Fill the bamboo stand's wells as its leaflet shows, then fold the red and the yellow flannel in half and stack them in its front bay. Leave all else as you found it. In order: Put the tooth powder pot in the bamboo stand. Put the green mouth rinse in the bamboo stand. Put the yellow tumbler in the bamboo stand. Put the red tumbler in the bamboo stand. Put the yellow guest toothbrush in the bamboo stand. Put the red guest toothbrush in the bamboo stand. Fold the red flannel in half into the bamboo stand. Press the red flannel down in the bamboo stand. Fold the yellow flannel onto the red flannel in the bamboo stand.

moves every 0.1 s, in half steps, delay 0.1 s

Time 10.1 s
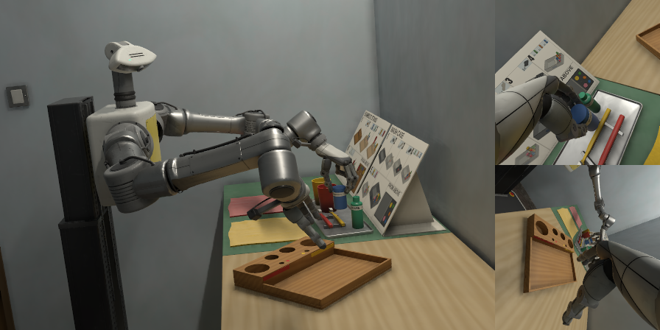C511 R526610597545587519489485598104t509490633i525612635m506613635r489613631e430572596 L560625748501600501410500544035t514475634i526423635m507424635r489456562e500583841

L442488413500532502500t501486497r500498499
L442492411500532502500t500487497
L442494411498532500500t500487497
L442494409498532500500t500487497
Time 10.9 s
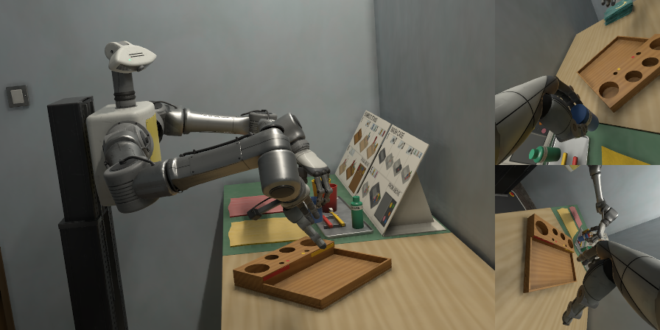C511 R526610598545587519489485598104t509490633i525612635m506613635r489613631e430572596 L537623710500600501440499580035t514475634i526423635m507424635r489453560e506580818

L442502411498532500500t500487497
L442504411498534500500t500487497
L444506413498534500500t500487497
L446508417498534500500t500487497
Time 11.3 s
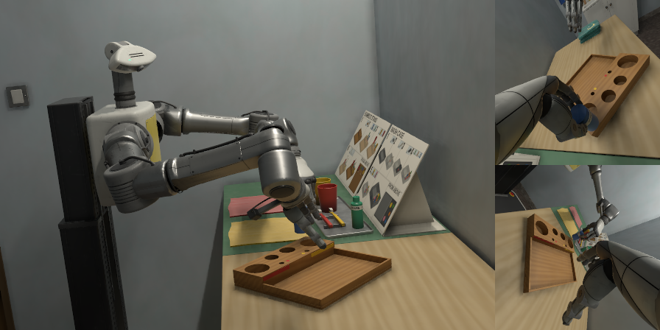C511 R526610598545587518489485598104t509490633i525612635m506613635r489613631e430572596 L525624691500600501461500592035t514475634i526423635m507424635r489453560e506579802

L452510426498532500500t500487497
L465510446498526500500t500487497
L478510469498518500500t500487497
L490504492498510500500t500487497
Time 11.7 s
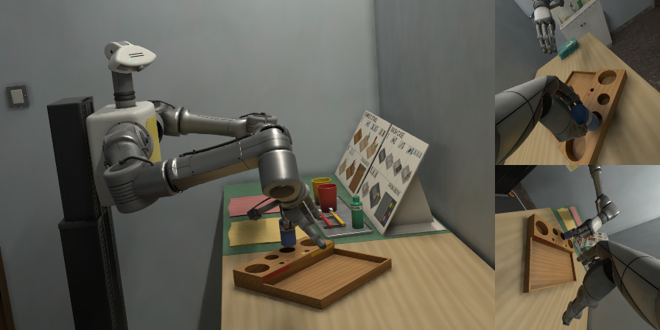C511 R526610597545587519489485598104t509490633i525612635m506613635r489613631e430572596 L515626674500600500483500599035t514475634i526423635m507424635r489453560e504579788

L496500500t500487497
Lt500487497
Lt500487497
Lt500487497
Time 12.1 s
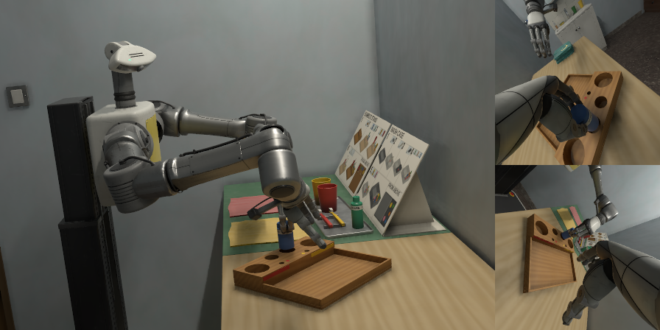C511 R526610598545587519489485598104t509490633i525612635m506613635r489613631e430572596 L514627673500600500487500599035t514475634i526423635m507424635r489453560e504579787

L500502504t500487497
L500508504500500502500t500487497
L500510504t500487497
L498510502t500487497
L498508502t500487497
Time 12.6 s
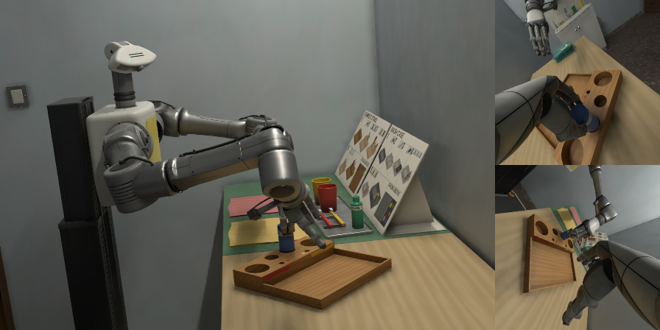C511 R526610598545587519489485598104t509490633i525612635m506613635r489613631e430572596 L514629673499600500487500599035t514475634i526423635m507424635r489453560e503581787

L498506502t500487497
L498504504t500487497
Lt500487497m500506499
Lt500487497
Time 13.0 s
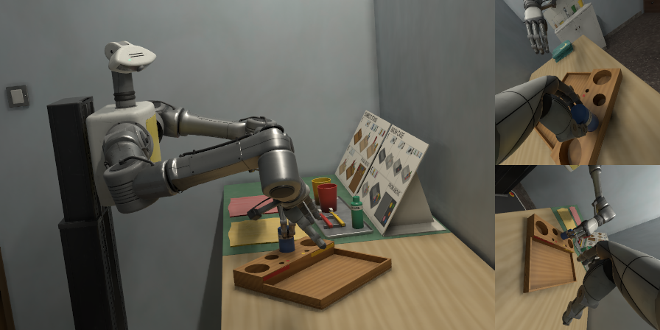C511 R526610598545587519489485598104t509490633i525612635m506613635r489613631e430572596 L514631673499600500487500599035t514475634i526423635m507424635r489453560e503582787

L498496502t500487497
Lt500487497
Lt500487497
Lt500487497
Lt500487497
Lt500487497
Lt500487497
Lt500487497
Lt500487497
L498502504t500487497
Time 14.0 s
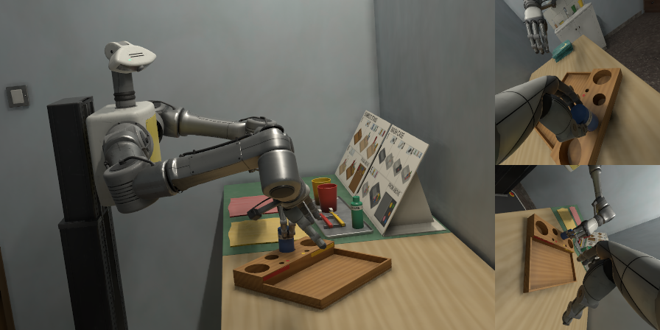C511 R526610598545587519489485598104t509490633i525612635m506613635r489613631e430572596 L514631673499600500487500599035t514475634i526423635m507424635r489453560e503582787

L496510504t500487497
L496520502t500487497
L498526502t500487497e496510492
L498524502t500487497
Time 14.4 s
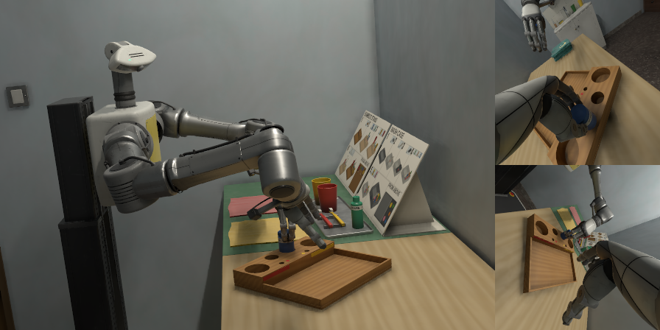C511 R526610598545587519489485598104t509490633i525612635m506613635r489613631e430572596 L514635673499600500487500599035t514475634i526423635m507424635r489453560e503583787

L498518502t500487497
L498512502t500487497
Lt500487497
Lt500487497
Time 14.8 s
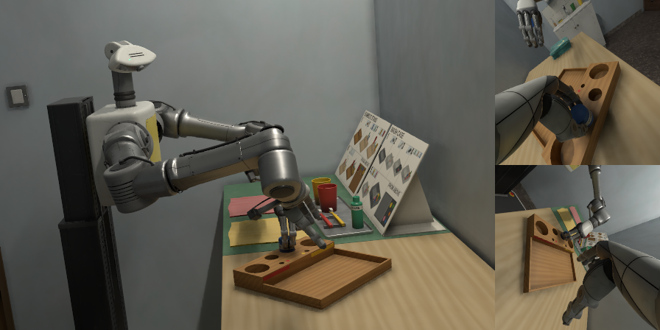C511 R526610598545587519489485598104t509490633i525612635m506613635r489613631e430572596 L514638673499600500487500599035t514475634i526423635m507424635r489453560e502585787

Lt500487497
Lt500487497
Lt500493499i500504499m500503499
Lt500499500i500500501m500501500
Lt500501500i500499500m500499500
hold
Lt500501500i500499500m500499500
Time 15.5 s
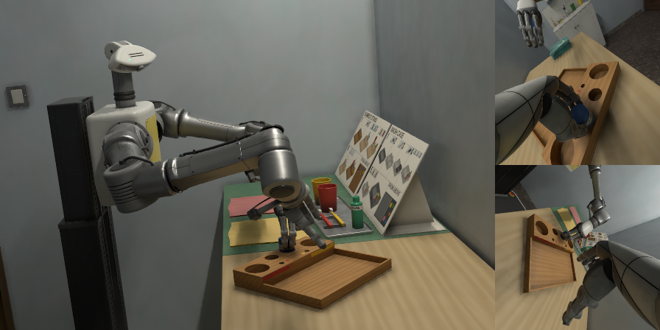C511 R526610598545587519489485598104t509490633i525612635m506613635r489613631e430572596 L514638673499600500487500599038t514476634i526422636m507423635r489453560e502585787

Li500498500m500498500
Lt499505500i500495500m500495500
Lt499508500i500492500m500491500r500502505
Li500494500
Lr500501506
Lr500501506
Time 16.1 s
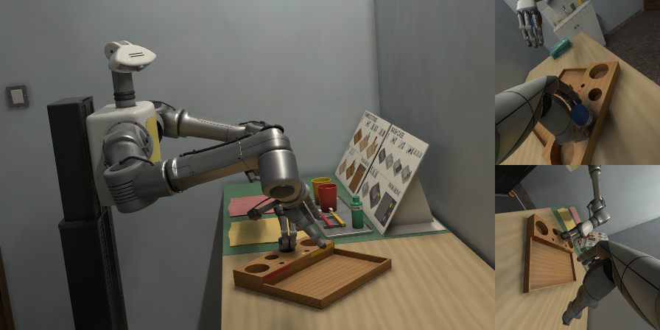C511 R526610598545587519489485598104t509490633i525612635m506613635r489613631e430572596 L514638673499600500487500599053t513483634i526414636m507414636r489455564e502585787

Lr500501505
L498486502r500501504
L498462502r500501502
L509450514500502500500
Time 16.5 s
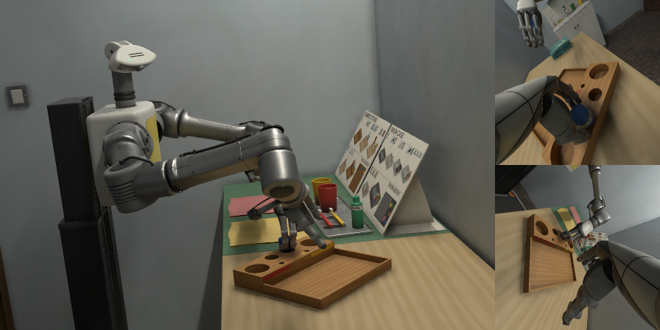C511 R526610598545587519489485598104t509490633i525612635m506613635r489613631e430572596 L514638673499600500487500599056t513485634i526414636m507413635r489456570e502585787

L526454537500504500500
L545464558500506500500
L559472571500506500500
L566478579500506500500
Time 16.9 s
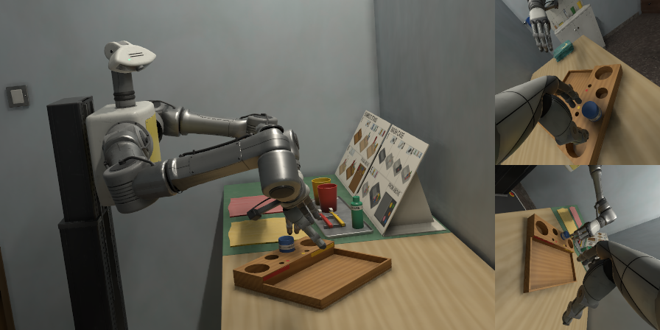C511 R526610598545587519489485598104t509490633i525612635m506613635r489613631e430572596 L519629680499600499490500599056t513485634i526413636m507413635r489457571e505579793

L566484581502506500500
L566486581502506500500
L564486579500508500500
L566486579500506500500
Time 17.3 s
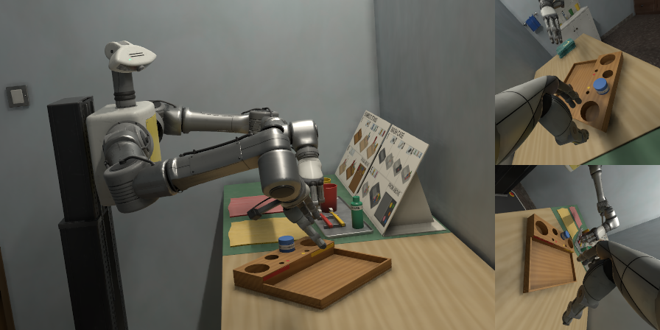C511 R526610598545587519489485598104t509490633i525612635m506613635r489613631e430572596 L534625696499600500495500600056t513485634i526413636m507413635r489457571e506577805

L568488581502506500500
L568488581502506500500e501488524
L566490579500506500500e501486520
L566490579500506498500
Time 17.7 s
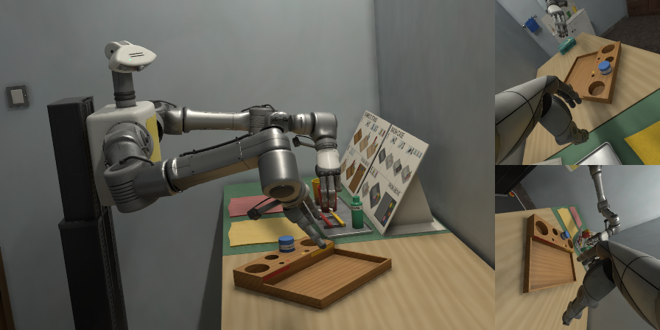C511 R526610598545587519489485598104t509490633i525612635m506613635r489613631e430572596 L549623713499600500500500600056t513485634i526413636m507413635r489457571e507575814

L564492581500506498500
L564494581500506500500
L562498577502506500500
L555502567502506500500
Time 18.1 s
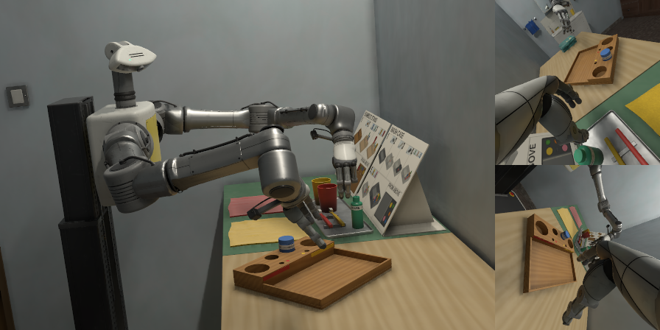C511 R526610598545587519489485598104t509490633i525612635m506613635r489613631e430572596 L561622728500600499504501600056t513485634i526413636m507413635r489457571e506574818

L540506550502506498500
L522508531
hold
hold
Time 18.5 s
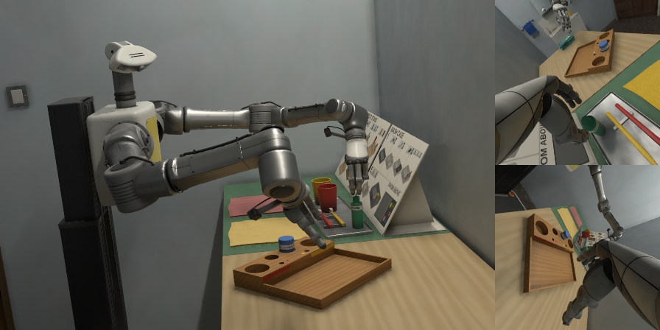C511 R526610598545587519489485598104t509490633i525612635m506613635r489613631e430572596 L572623740500600500508500600056t513485634i526413636m507413635r489457571e507574816

L496496502500500500500
hold
L498498502
hold
hold
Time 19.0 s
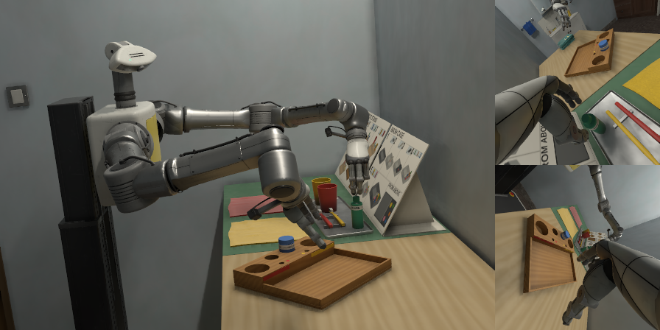C511 R526610598545587519489485598104t509490633i525612635m506613635r489613631e430572596 L573623741500600500508500600056t513485634i526413636m507413635r489457571e507574816

L496520500t501496500i500504500m500504500
L496542498t501495500i500505500m500505500
L496556498i500505500m500505500
L496554500t501496500i500506500m500505500
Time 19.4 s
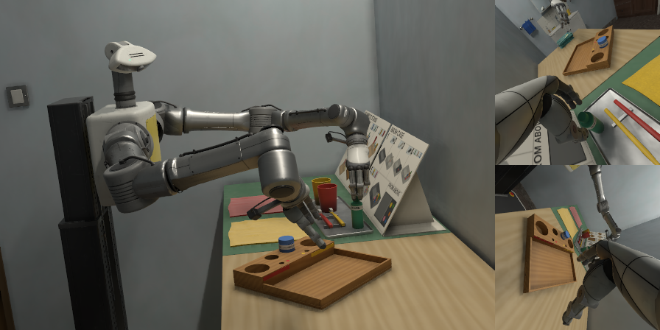C511 R526610598545587519489485598104t509490633i525612635m506613635r489613631e430572596 L573629740500600500508500600048t513481634i526417636m507417635r489457571e506576815

L496542502t501496500m500505500e497516488
L496524502
L496508502t500497499i499503499m500502499
L496502502t500501500i499500500m500501500
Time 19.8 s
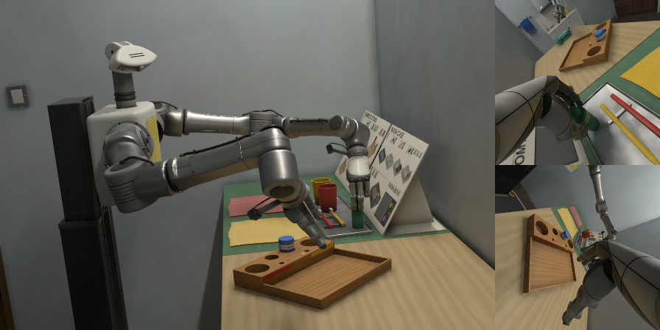C511 R526610598545587519489485598104t509490633i525612635m506613635r489613631e430572596 L573637740500600500508500600039t514477634i526422636m507422635r489457571e506580813

Lt500499500
Li500499500
Lt500499500i501502500m500501500
Lt501497500i501505500m500505500
Lt501496500
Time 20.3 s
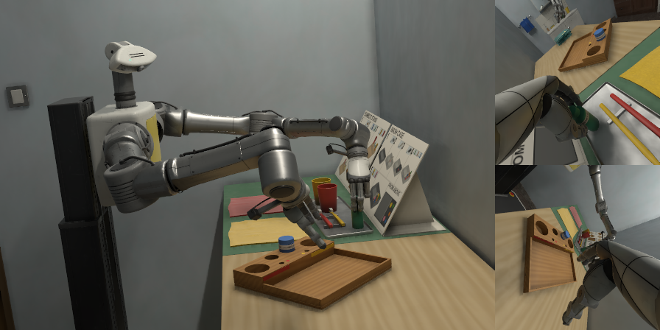C511 R526610598545587519489485598104t509490633i525612635m506613635r489613631e430572596 L573638740500600500508500600037t514476634i525423635m507423635r489457571e506580813

Li500505500m500505500
Lt500501500i500506500m500505500
Lt500498499i499502499m500502499
Lt501491498i499503498m499503498r500500498
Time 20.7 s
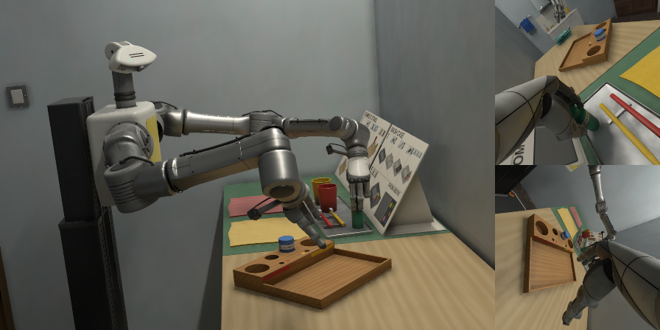C511 R526610598545587519489485598104t509490633i525612635m506613635r489613631e430572596 L573637740500600500508500600031t514476634i526429636m507428636r489457571e506580813

Lt502484497i499504499m499504498r500500497
L496494502t501484497i499506499m500505498r500500497
L496476502t501486497m500506498r500500497
L494458498t501487497i499508498m500507498r500500497
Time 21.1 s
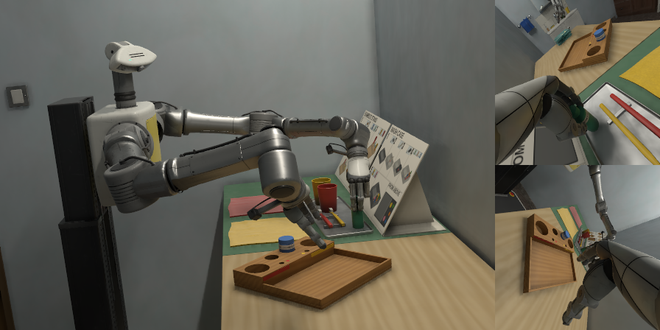C511 R526610598545587519489485598104t509490633i525612635m506613635r489613631e430572596 L573637740500600500508500600029t515473634i526427636m507428635r489457568e506580814

L477452479500498500500t501487497r500500497
L458454458500496500500t501487497r500500497
L443456441500494500500t500487497r500499497
L435458433500494500500t500487497r500499497
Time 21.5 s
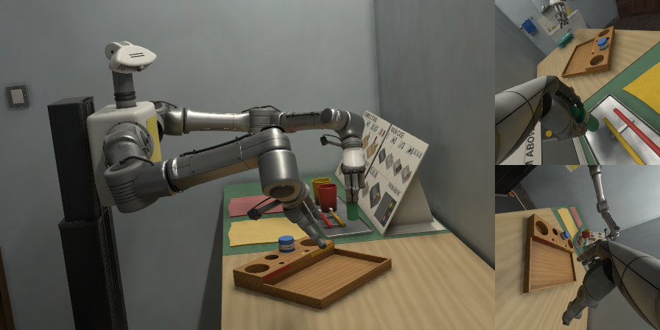C511 R526610598545587519489485598104t509490633i525612635m506613635r489613631e430572596 L567628734500600500506500600029t515473634i526428636m507428635r489457564e506577816

L430462426498494500500t500487497
L430466424498494500500t500487497r500499498e503484484
L430468424t500487497e503478476
L430468426500496500500t500487497r500499499
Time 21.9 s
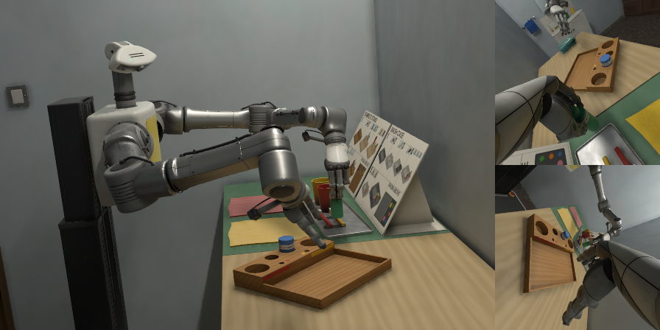C511 R526610598545587519489485598104t509490633i525612635m506613635r489613631e430572596 L555621720500600500502500600029t515473634i526428636m507428635r489455562e507574816

L428470424500494500500t500487497r499498499
L428472424498494500500t500487497
L430476424498496502500t500487497
L428480424498496502500t500487497
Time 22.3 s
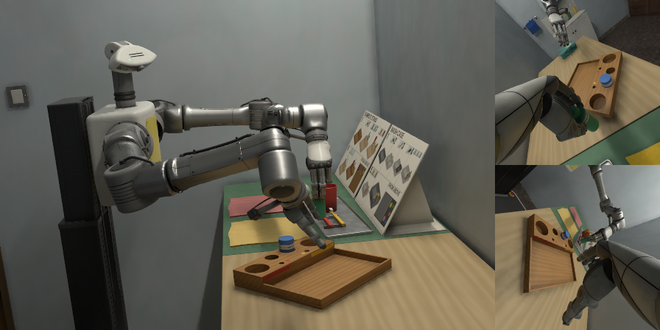C511 R526610598545587519489485598104t509490633i525612635m506613635r489613631e430572596 L540615704500600500498500600029t515473634i526428636m507428635r489453560e507570810

L428482422500494500500t500487497
L428484422500494498500t500487497
L426488422498496500500t500487497
L428496422498496500500t500487497e489496431
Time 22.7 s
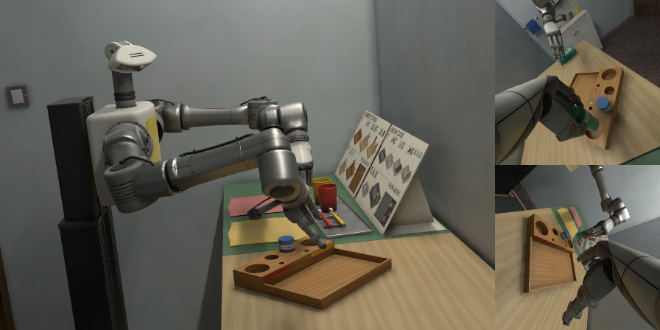C511 R526610598545587519489485598104t509490633i525612635m506613635r489613631e430572596 L523612685500600501494499600029t515473634i526428636m507428635r488453560e507567798

L428504424498494500500t500487497e487498431
L430514426498494500500t499487497e483506429
L435536433500494500500t499487497e481520433
L447548443t499487497
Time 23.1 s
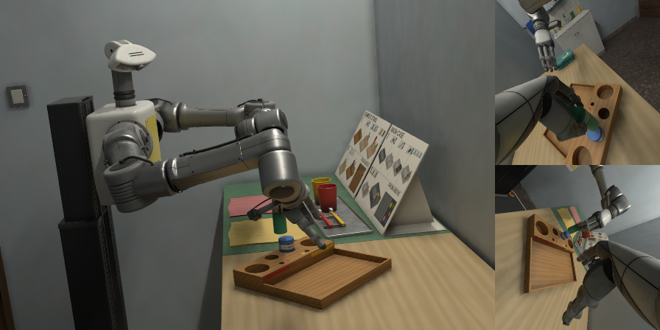C511 R526610597545587519489485598104t509490633i525612635m506613635r489613631e430572596 L509614668499600500490500599029t515473634i526428636m507428635r488453560e504567784

L466556466498496500500t499487497
L485542485t499487497
L494526500t499487497
L496508502t499487497
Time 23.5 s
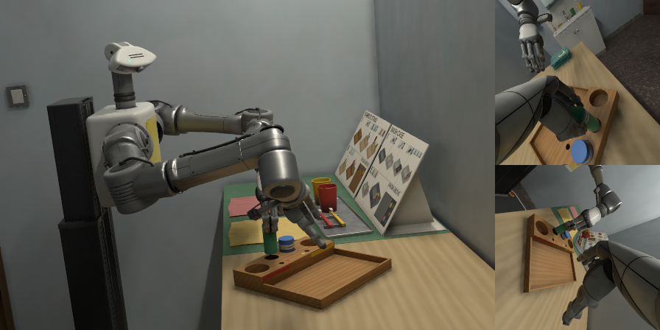C511 R526610598545587519489485598104t509490633i525612635m506613635r489613631e430572596 L503624661499600500487500599029t515473634i526428636m507428635r488453560e501573776

L498500502500500498500t499487497
Lt499487497
L498498504t499487497
L498504504t499487497
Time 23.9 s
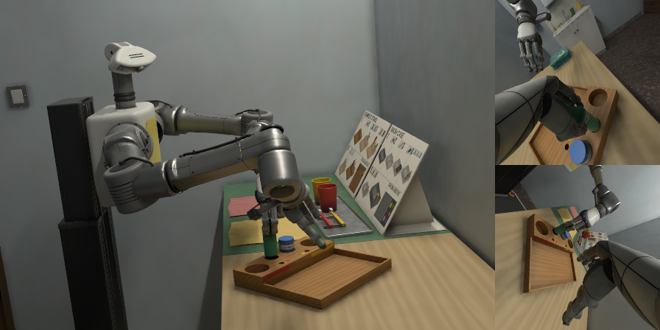C511 R526610598545587519489485598104t509490633i525612635m506613635r489613631e430572596 L503625661500600500487500599029t515473634i526428636m507428635r488453560e501574776

L498508502498500500500t499487497
L498510500t499487497
L498510502t499487497
L498508502t499487497
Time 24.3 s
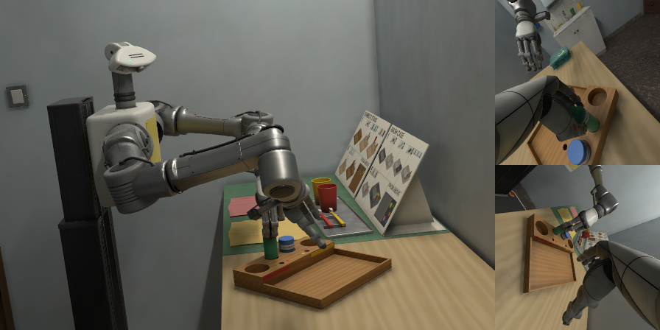C511 R526610598545587519489485598104t509490633i525612635m506613635r489613631e430572596 L503627661500600499488501599029t515473634i526428636m507428635r488453560e501575776

L498506502t499487497
Lt498487497
L498500504t498487497
Lt498487497
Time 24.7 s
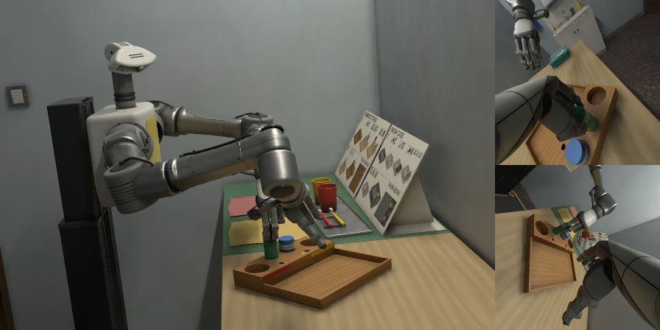C511 R526610598545587519489485598104t509490633i525612635m506613635r489613631e430572596 L503629661500600499487501599029t515473634i526428636m507428635r488453560e501577776

Lt498487497
L498498502t498487497
L498506502t498487497
L498516502t498487497
L498524502t498487497
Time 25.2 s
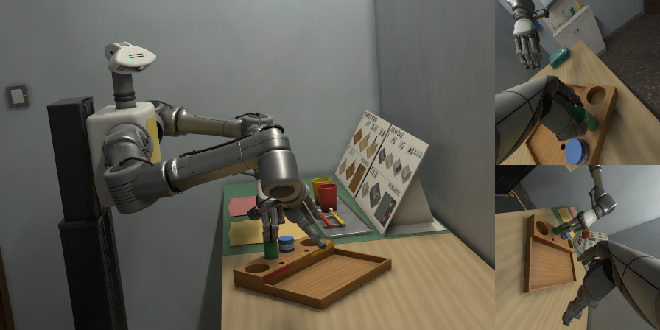C511 R526610598545587519489485598104t509490633i525612635m506613635r489613631e430572596 L503630661500600499487501599029t515473634i526428636m507428635r488453560e501577776

L498526502t498487497e496502494
L498522502t498487497e498490490
L498514502t498487497e500484494
L498508502t498487497
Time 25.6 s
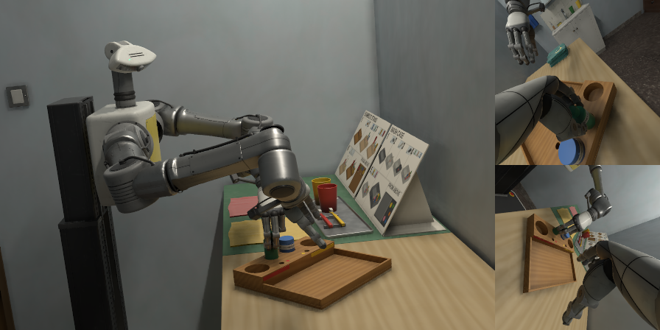C511 R526610598545587519489485598104t509490633i525612635m506613635r489613631e430572596 L503635661500600499488501599029t515473634i526428636m507428635r488453560e501578776

L498500502t498487497
Lt498487497
Lt498487497
Lt498490498i499506499m500505499
Lt499497499i500502499m500502499
Lt500501500i500499500m500499500
hold
Li500499500m500499500
